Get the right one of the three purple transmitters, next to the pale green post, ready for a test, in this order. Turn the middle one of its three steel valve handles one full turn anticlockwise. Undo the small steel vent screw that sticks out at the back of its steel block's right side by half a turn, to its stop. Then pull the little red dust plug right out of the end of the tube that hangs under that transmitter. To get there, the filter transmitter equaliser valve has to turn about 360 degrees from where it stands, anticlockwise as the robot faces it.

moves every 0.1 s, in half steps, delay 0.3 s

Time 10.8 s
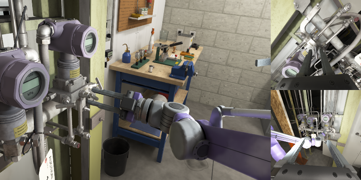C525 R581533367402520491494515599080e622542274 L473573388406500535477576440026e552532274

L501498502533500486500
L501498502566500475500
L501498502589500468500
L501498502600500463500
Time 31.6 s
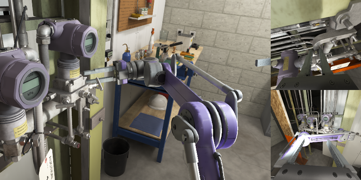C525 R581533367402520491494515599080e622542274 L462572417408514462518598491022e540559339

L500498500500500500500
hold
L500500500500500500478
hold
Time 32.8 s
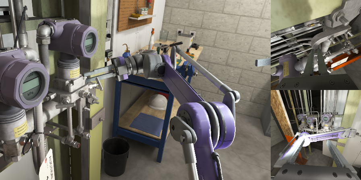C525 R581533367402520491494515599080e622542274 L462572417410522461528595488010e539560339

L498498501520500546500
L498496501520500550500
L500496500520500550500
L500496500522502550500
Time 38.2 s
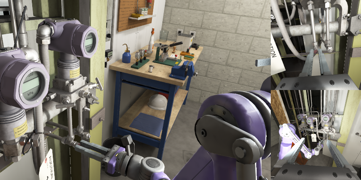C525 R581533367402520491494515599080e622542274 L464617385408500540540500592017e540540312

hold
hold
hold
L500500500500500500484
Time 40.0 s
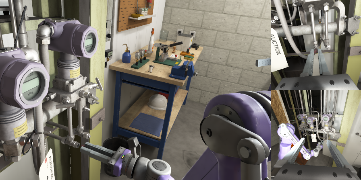C525 R581533367402520491494515599080e622542274 L469617383408500540540500592013e542540311

hold
hold
L508482512501492497500
L517462525501486493500
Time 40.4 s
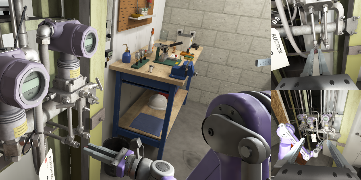C525 R581533367402520491494515599080e622542274 L471617382408500540540500592013e542539310

L529444537501484493500
L538430542501482493500
L539420544501482493500
L538418542501482493500
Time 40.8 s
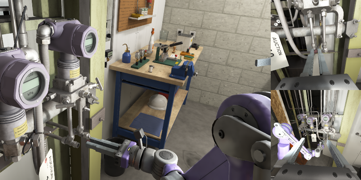C525 R581533367402520491494515599080e622542274 L473612386406503533533499594013e544538306

L535416541500482496500
L531414543500482496500
L524414542500480496500
L519412540499478494500
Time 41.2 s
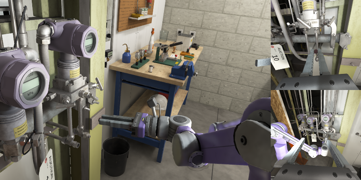C525 R581533367402520491494515599080e622542274 L481595395402509520520497598013e548535298

L508412540500476491500
L494414538501470488500
L471426536500462482500
L448442530499456479500
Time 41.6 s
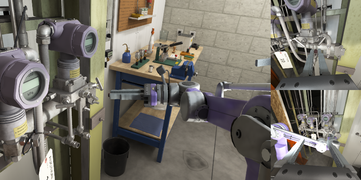C525 R581533367402520491494515599080e622542274 L486573405401515502501497600013e549536304

L430474511499460479500
L425500496500468482500
L435514485
L449516482501496497500
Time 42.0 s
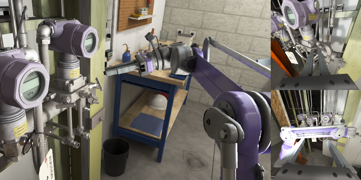C525 R581533368402520491494515599080e622542274 L477562411409530473471499596013e546546324

L464514484
L472510489
L481508493
L489504496
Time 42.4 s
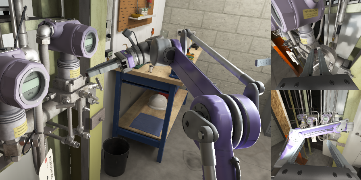C525 R581533367402520491494515599080e622542274 L466564408412534466464500593013e542549328

hold
hold
hold
hold
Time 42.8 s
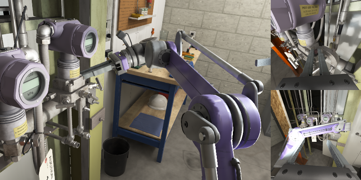C525 R581533367402520491494515599080e622542274 L462566406412534466464500593013e540549327

L500502500
L500504500
L500506500
L500508500
L500508500
L500508500
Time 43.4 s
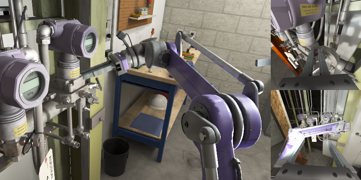C525 R581533367402520491494515599080e622542274 L462566406412534466464500593013e541548326

L500506500
L500508500
L500500500500500500500
hold
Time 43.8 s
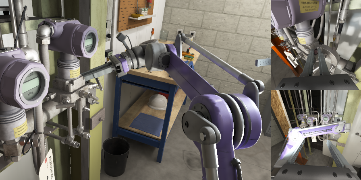C525 R581533367402520491494515599080e622542274 L462567406412534466464500593013e541548326

hold
hold
hold
hold
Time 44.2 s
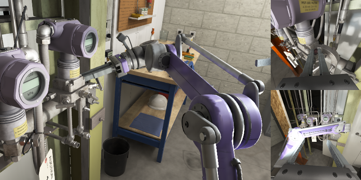C525 R581533367402520491494515599080e622542274 L462568406412534466464500593013e541548326

L500500500500500500510
L500500500500500500506
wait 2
L500500496500498500497
hold
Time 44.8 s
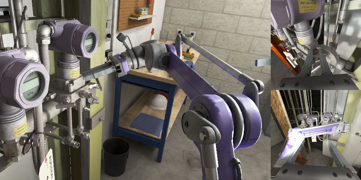C525 R581533368402520491494515599080e622542274 L462567407412534467465500594021e541548326

L502500499500500500503
L507496501
L519488507502500499500
L535480512
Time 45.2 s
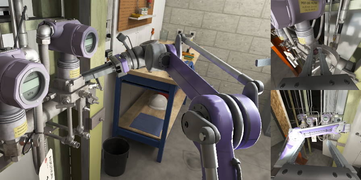C525 R581533367402520491494515599080e622542274 L462568407412534466464500593017e541549327

L549474519
L564464527
L574458529
L568464525
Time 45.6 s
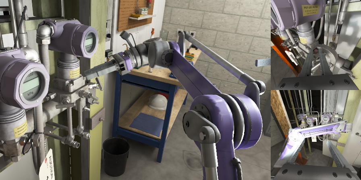C525 R581533367402520491494515599080e622542274 L466565408412534466464499593019e542549327

L552472520
L528484511
hold
hold
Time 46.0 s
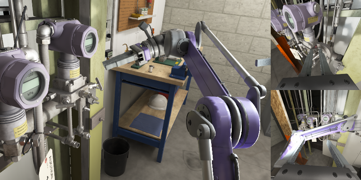C525 R581533367402520491494515599080e622542274 L481557414412534466464499593019e546553333

hold
hold
hold
hold
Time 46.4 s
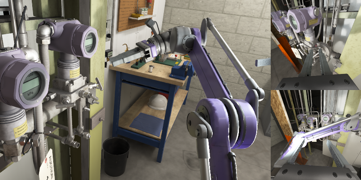C525 R581533367402520491494515599080e622542274 L484555415412534466464500593019e547555336

hold
hold
hold
hold
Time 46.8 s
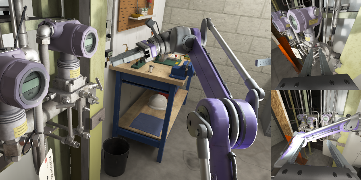C525 R581533367402520491494515599080e622542274 L484555415412534466464500593019e547555336

hold
hold
hold
hold
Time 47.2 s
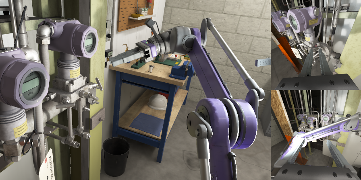C525 R581533367402520491494515599080e622542274 L484555415412534466464500593019e547555336

done
